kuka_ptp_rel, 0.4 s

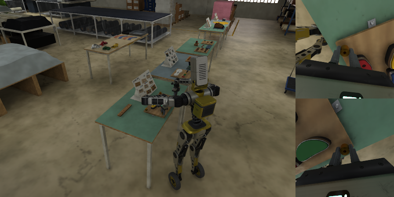R joints 80 15 -98 45 -89 75 -169, 586 -148 56, 0 1 -100, 35 -94 -1, 26. L joints 78 52 -105 123 -110 75 167, 333 187 54, 0 1 -100, 100 4 0, 26. Torso joints 488. Base. Camera -1060 1082 1313, 75 -38 -54, -44 -90 1

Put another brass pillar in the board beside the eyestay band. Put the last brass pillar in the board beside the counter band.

R: PTP_REL {A1 -1.53, A2 -1.12, A3 -0.15, A4 -2.28, A5 -0.27, A6 -1.37, A7 6.20}
R: GRIP(15.0)
L: PTP_REL {A1 -0.79, A2 -0.86, A3 -1.82, A4 -1.52, A5 -1.55, A6 -1.98, A7 -6.85}
L: GRIP(15.0)
